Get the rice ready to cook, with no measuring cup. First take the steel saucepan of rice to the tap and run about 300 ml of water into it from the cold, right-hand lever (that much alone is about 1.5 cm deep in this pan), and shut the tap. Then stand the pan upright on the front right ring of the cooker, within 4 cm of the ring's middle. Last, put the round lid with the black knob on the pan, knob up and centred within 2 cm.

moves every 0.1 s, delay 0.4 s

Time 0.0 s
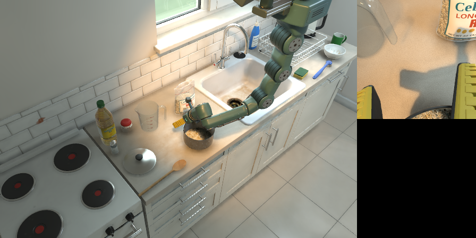C544 R504780539457575550572496569092e601729525

hold
R501498500
R501495500
R503489500499501500500
R504482500498503501500
R506477500497506501500
R508473500495509501497
R510473501493513502500
R512476501491517504495
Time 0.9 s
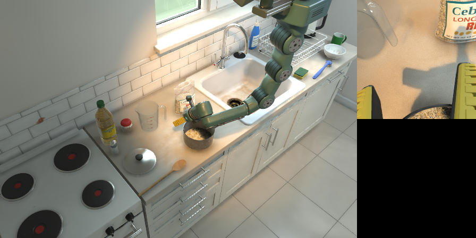C544 R505775539457576549574498568092e602729525

R514482501489522505500
R516488501487526505500
R518494501486530505500
R520498501485534506495
R521500501484538507500
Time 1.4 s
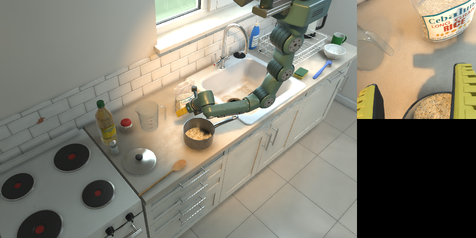C544 R511763539466581548589511545087e603728525

R521501501483541508500
R520501500483543508500
R520500500483544508496
R521500500484545508500
R521500500485545507497
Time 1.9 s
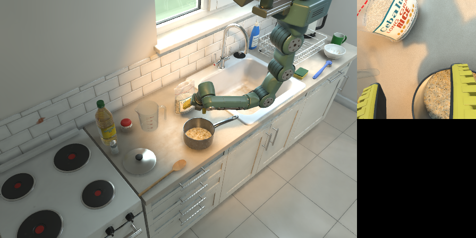C544 R521761539482590540595526485082e602728526

R521500500485545506500
R520500501485544506497
R521501500485544505500
R520501500485544505497
R520500500485544504500
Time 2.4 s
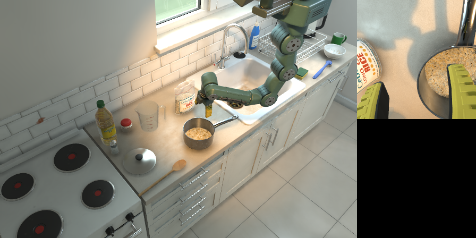C544 R533761539494598518539519410076e607728528

R520500500485544504500
R520500500485543504500
R520500501485543503495
R519500501484542502500
R520500500483541502497
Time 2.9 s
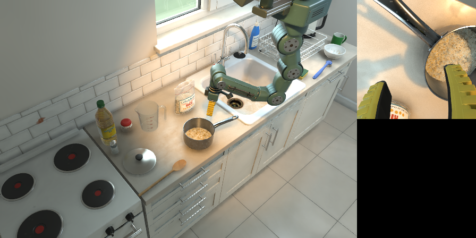C544 R544761540491599495458492409071e620727529

R520500500483541502500
R520500500483540502497
R519500501482539502500
R520500501481539503500
R519500501481538503500
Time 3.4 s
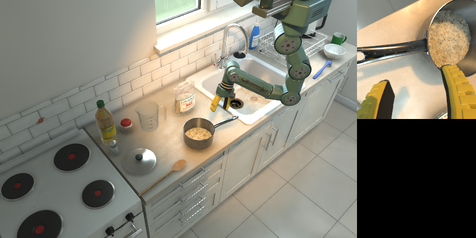C544 R554761540478595479412471463065e633724526

R519500500480536503496
R517499501481534503500
R517499501481531503500
R515500501483527503500
R513500501485524503496
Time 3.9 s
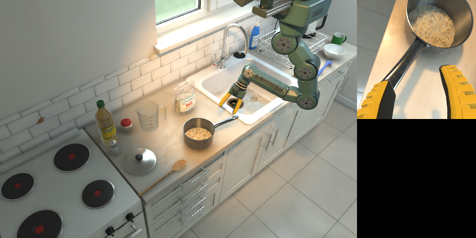C544 R565761540455585472415469542061e648716510

R512500501486520503500
R510500501488517503500
R508500501490513502500
R507500501492510502500
R505500502495507502500
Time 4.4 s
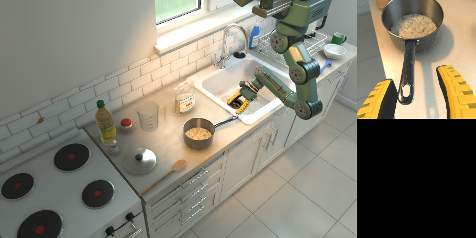C544 R573761541434571475454488588056e634709483

R503500500496504501500
R501500500498502500500
hold
hold
B502500500
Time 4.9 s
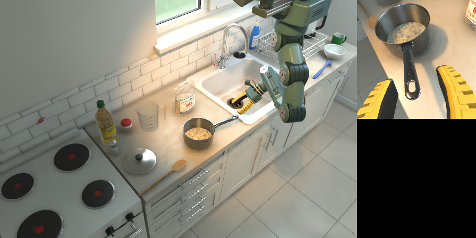C544 R577760541428566479470499596056e620709479

B511500500
B525500500
B537500500
B538500500
B527500500
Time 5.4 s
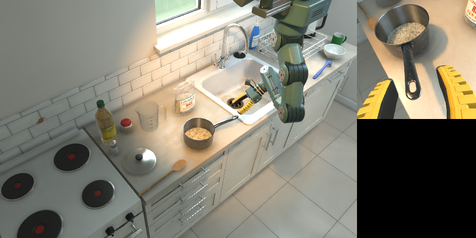C544 R576760540428566479471500596056e617709478

hold
hold
hold
R500500500
hold
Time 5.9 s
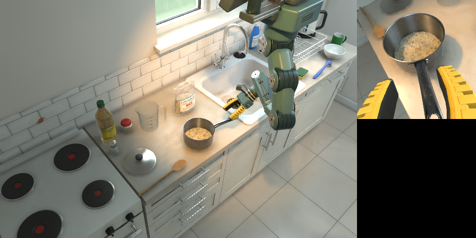C544 R564760530428566479471500596056e606709468

hold
R497503499500500500497
R494507499500499500492
R488514498
R483520498500499500493
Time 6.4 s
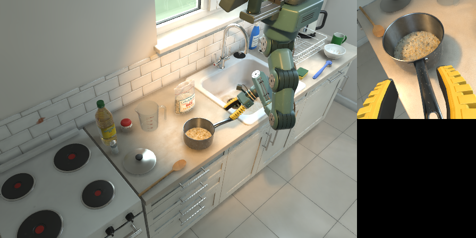C544 R564760531428566479471500596056e606709468

R481523497500498500500
R480523497500498501496
R484519497
R490514498501500500497
R494512499
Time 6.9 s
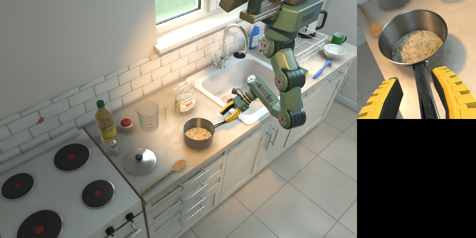C544 R557769530428566476469500595043e621710474

R495511499
R496509499
R497507499
R498504499
R499502500500500500497
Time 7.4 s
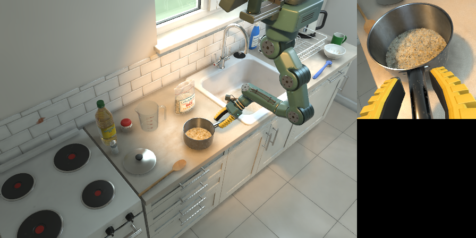C544 R552777529428565476468500595038e629712481

R500500500
R500500500500500500463
hold
hold
hold
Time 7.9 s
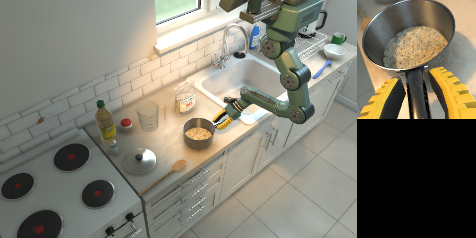C544 R551779529428565476468500595036e631713483

hold
hold
R499499500
R499495500
R499489500500500501500
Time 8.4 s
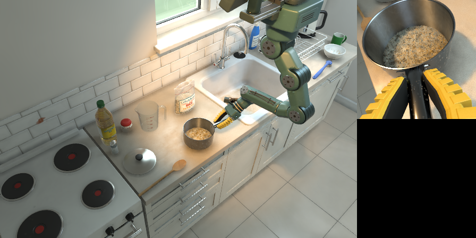C544 R551779529428566476468500595019e631713483

R499480500500500502500
R497471500499500504500
R498466500498500505500
R499467500
R498476499
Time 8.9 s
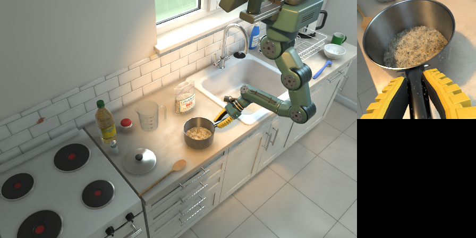C544 R551777529430567476468500595018e632712483

R499485499499500503500
hold
hold
hold
R498498499499500503500
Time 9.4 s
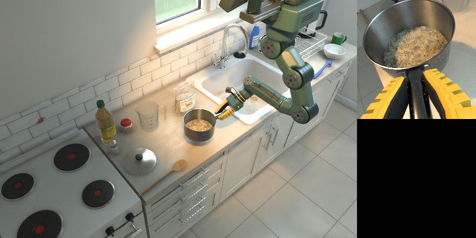C544 R551762529428565475467500595018e632709479

R498498499499500504500
hold
hold
R499498500499500503500
R499498499
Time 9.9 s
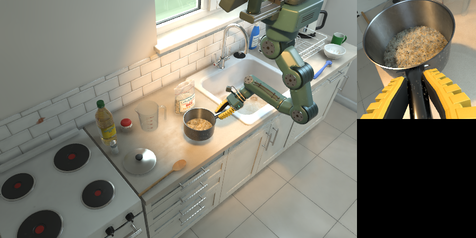C544 R551762529427564475467500595018e631709479

B498500500
B491500500
B482500500
B473500500
B465500500
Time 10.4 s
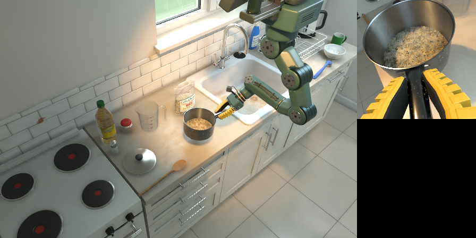C544 R551762529426563475468499595018e630709478

B457500500
B450500500
B443500500
B438500500
B435500500
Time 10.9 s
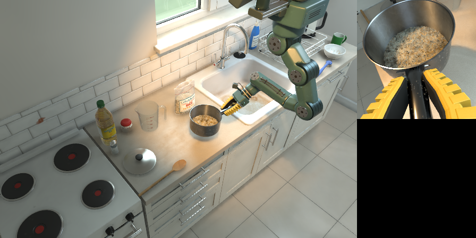C544 R563762539426563475468499595018e642709488

B432499500
R499498500499500503500 B431499500
R499498500 B431500500
B432500500
B433500500
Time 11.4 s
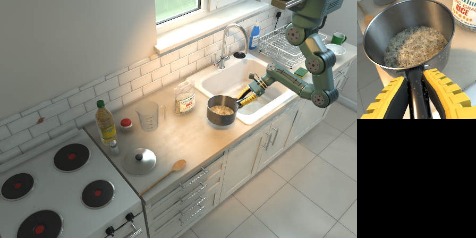C544 R586762558426563475468500595018e663709505

B437500500
B442500500
B448500500
B454500500
B462499500
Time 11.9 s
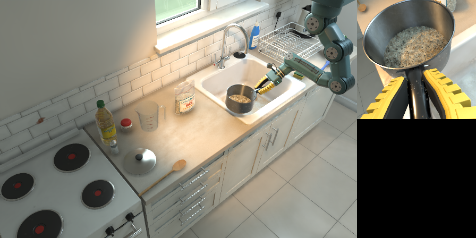C544 R618762584426563475468499595018e696709533

B470499500
B479500500
B488501500
hold
hold
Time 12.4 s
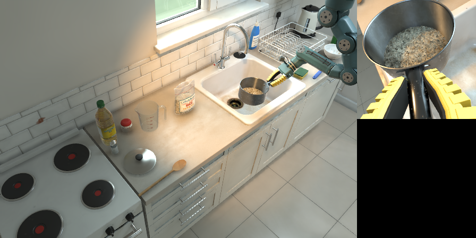C544 R635762599426563475468499595018e714709548

hold
hold
hold
R499498504499501502500
R498498510499502502500
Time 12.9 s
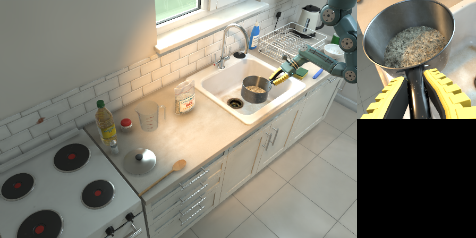C544 R638762601426563475468499595018e716709550

R495499519500505503500
R493501527500507503500
R491504537499509502500
R490508544499510501500
R490514546500511502500
R491520544500511502500
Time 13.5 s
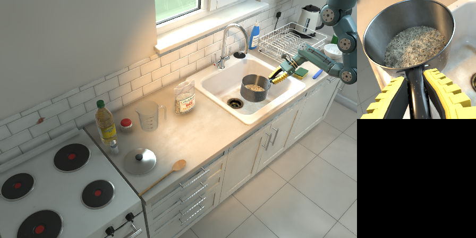C544 R637762605425563478471499596018e712711550

R493525540499511502500
R494529535500510502500
R496533530500508502500
R497536527500507502500
R497539525500507502500
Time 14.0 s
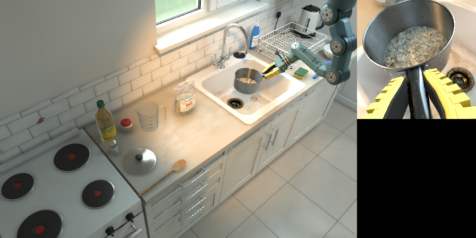C544 R632769627423563492489500599018e701720561

R498540521500507502500
R499540520500507502500
R499539519500506502500
R499533516500505502500
R499527513500504502500
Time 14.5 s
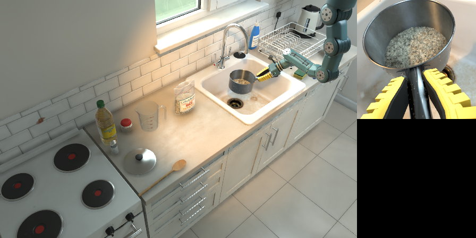C544 R629791645423563505507500600018e693727575

R500518508500503502500
R500510505
R500503502
hold
hold
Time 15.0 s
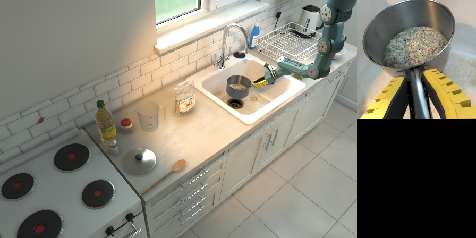C544 R629810654424564513517501599018e688730586

hold
R499498500501500503500
hold
R500500500
R500506500501500502500e501509496
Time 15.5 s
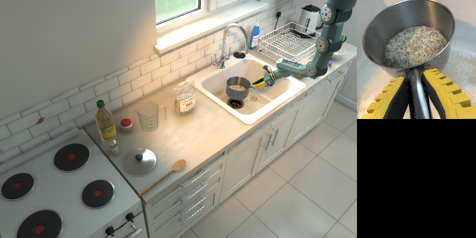C544 R629812655424564513517501598018e688730588

R500514500e502518496
R500521499e501523498
R499523501e500523501
R499524501e500523501
R500520500e501522498
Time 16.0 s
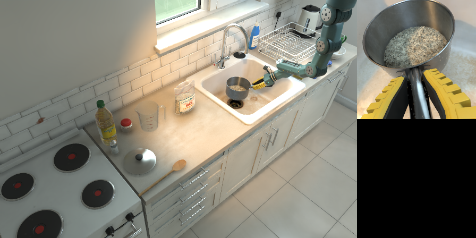C544 R629813655424564514518500598018e688731588

R500513500e502519495
hold
R499498501501500503500
hold
hold
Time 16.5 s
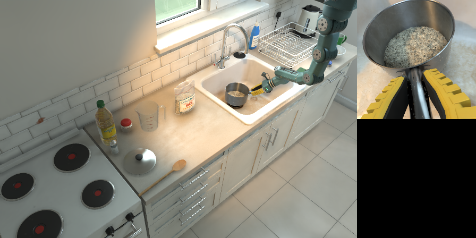C544 R629827655424564514518500598018e688746587

hold
hold
R499501500
R500503500
R500504500
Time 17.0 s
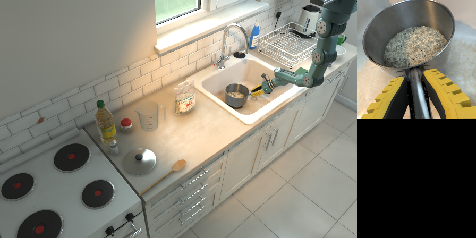C544 R629828655424563514518499598018e688746587

R500503501
R499503500
R500503500
R499504500
R500504500
R500503500
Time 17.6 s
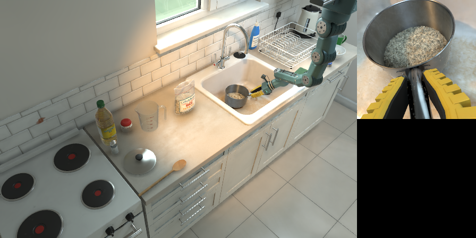C544 R629830655424563514518499598018e687746589

R500498500
hold
hold
hold
hold
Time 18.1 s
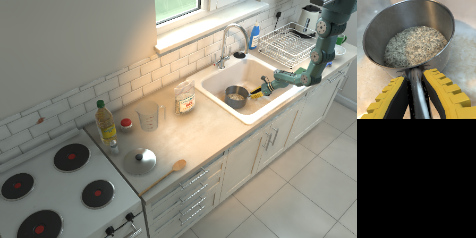C544 R629833655423563514517500598018e686747591

hold
R499500500500500500527
hold
hold
hold
R501501498
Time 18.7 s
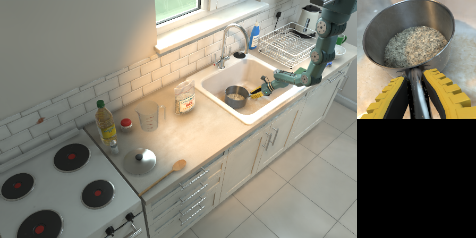C544 R629833655424564514518499598019e686747590

R501497498
R502491498
R502480499
R502469500
R503460500
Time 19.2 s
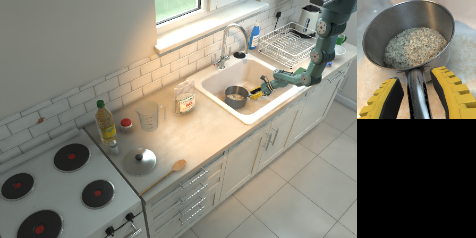C544 R628832655424564514518499598041e686747590

R503452502
R499448507500501501500
R494449512500502501500
R489453519500503501500
R484456526500503501500
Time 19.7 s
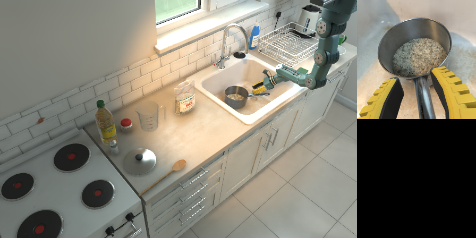C544 R630814655424564514518499598041e691745580

R479462531500504502500
R476466535501505502500
R475470536501505502500
R474472537501505502500
R474473537500505502500
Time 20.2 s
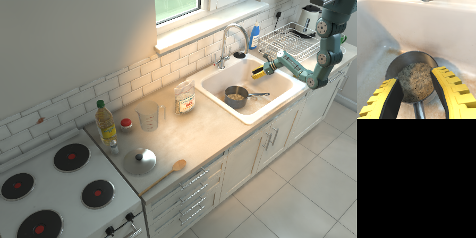C544 R624790666424562519524500597041e690744583

R473473537500506502500
R474473537501506501500
R474473536501505501500
R477475533500505502500
R480479528500504502500
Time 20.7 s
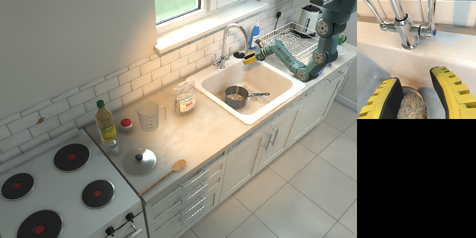C544 R609774686424560526533500594041e681743600

R487486519501503501500
R492491512501502500500
R497496505
R498498503
R500501500
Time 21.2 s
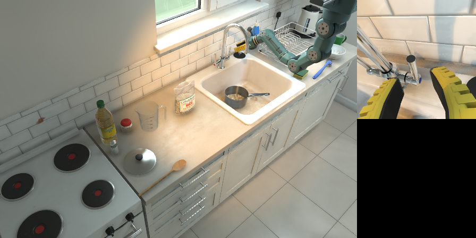C544 R598763702425557532540501592041e672739613

hold
R500500500500500500497
R498502500
R495504500500500500496
R491507500
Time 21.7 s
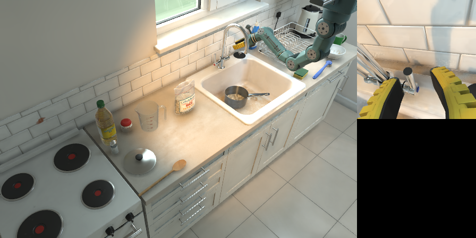C544 R597761704425557533541500591041e670737616

R488509501500500500495
R487510501
R487510501500501500497
R488509500
R492507500500500500500
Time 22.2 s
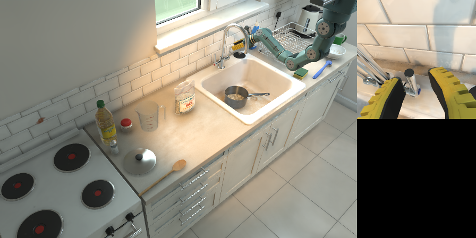C544 R593764704425558533541500591033e668737616

R496503500
hold
hold
R500500500500500500469
hold
